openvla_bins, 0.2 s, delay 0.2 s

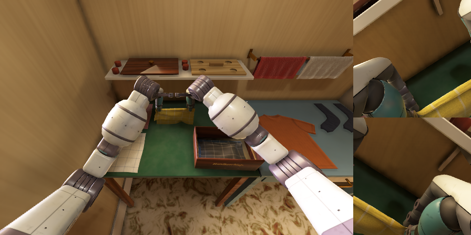R 81 -63 806, 0 66 75, 0 -75 66, 0, tips 21 46 154, 31 61 155, 6 60 154. L -101 -64 809, 0 65 76, 0 76 -65, 0, tips 20 -42 154, 26 -60 154, 6 -60 153. Base. Head 0 46. Camera 683, 0 -70 -72

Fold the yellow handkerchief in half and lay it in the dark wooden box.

132 126 114 129 128 128 1 128 128 128 128 128 128 128 128 128 132 127 114 129 128 128 0 128 128 128 128 128 128 128 128 128 128 128 128 128 128
